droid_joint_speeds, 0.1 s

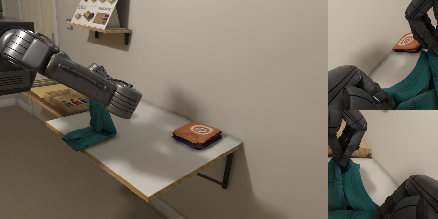R joints 54 50 -76 134 23 -64 66, 436 -62 976, 14 19 -97, 89 40 21, 0, tips 10 45 101, 19 34 103, 0 46 109, -11 38 102, -23 40 92. L joints 50 49 -72 132 25 -64 62, 443 64 976, 14 -19 -97, -89 40 -20, 0, tips 12 -42 102, 20 -47 107, 3 -41 105, -11 -38 102, -23 -40 91. Torso joints 781. Base. Camera -228 -1042 1385, 69 63 -35, 69 -72 7

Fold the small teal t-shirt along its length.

[-0.41, 0.08, -0.17, 0.09, -0.93, 0.14, 0.28, 1.00, 0.000, 0.000, 0.000, 0.000, 0.000, 0.000, 0.000, 0.000, 0.000, 0.000, 0.000, 0.000, 0.000, 0.000, 0.000, -0.46, 0.10, -0.10, 0.10, -0.86, 0.25, 0.23, 1.00, 0.000, 0.000, 0.000, 0.000, 0.000, 0.000, 0.000, 0.000, 0.000, 0.000, 0.000, 0.000, 0.000, 0.000, 0.000, -0.001, 0.000, 0.000, 0.00]
